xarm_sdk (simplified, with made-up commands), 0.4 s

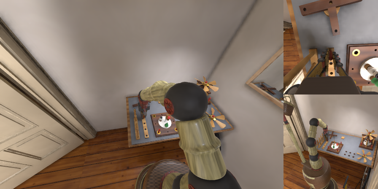R 515 186 61, 0 0 -100, 17 -99 0, 12. Base. Camera 57 195 825, 69 1 -72, 2 -100 0
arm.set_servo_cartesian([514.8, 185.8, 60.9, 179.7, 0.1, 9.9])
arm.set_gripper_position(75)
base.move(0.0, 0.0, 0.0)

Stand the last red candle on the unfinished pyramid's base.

arm.set_servo_cartesian([514.9, 185.8, 70.4, 179.8, 0.0, 9.9])
arm.set_gripper_position(2)
base.move(0.1, 0.0, 0.0)
